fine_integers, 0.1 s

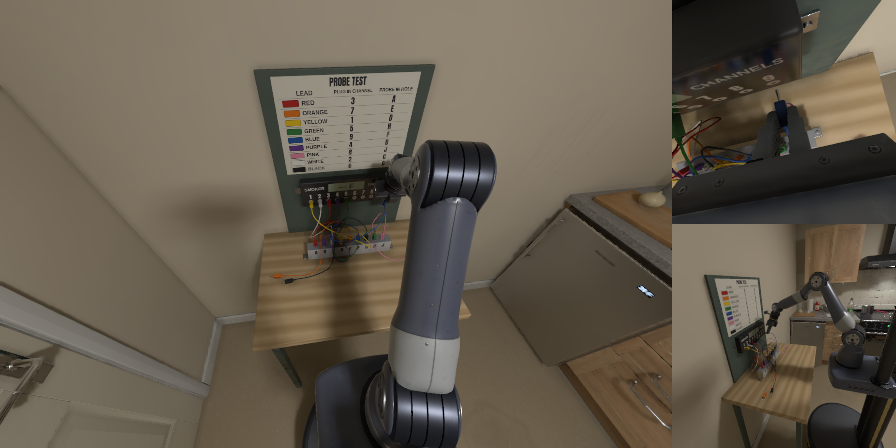R 656 -129 1067, 44 0 -90, 0 -100 0, 12. Base. Head -8 45. Camera 22 142 1609, 70 -10 -71, -14 -99 0
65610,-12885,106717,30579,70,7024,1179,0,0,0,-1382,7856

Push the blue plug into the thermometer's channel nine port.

65920,-12807,106742,30657,36,7048,0,2,1,0,-1372,7873
